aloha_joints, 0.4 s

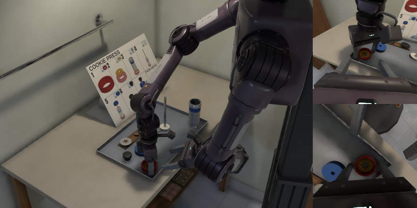R joints 54 11 -104 64 -55 -22 -60, 406 -39 18, 0 0 -100, -34 94 0, 78. L joints 19 8 -119 71 79 -48 -135, 325 -27 71, 85 -11 -51, -12 -99 0, 84. Torso joints 916. Base. Camera 183 1030 1082, 15 -80 -58, -98 -18 0
[0.338, 0.148, -2.081, 1.237, 1.376, -0.833, -2.355, 0.76, 0.943, 0.194, -1.819, 1.109, -0.958, -0.389, -1.051, 0.71, 0.916, 0.000, 0.000, 0.000]

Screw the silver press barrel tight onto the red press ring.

[0.337, 0.147, -2.081, 1.237, 1.376, -0.833, -2.356, 0.76, 0.974, 0.234, -1.805, 1.205, -0.997, -0.413, -1.021, 0.67, 0.916, 0.000, 0.000, 0.000]
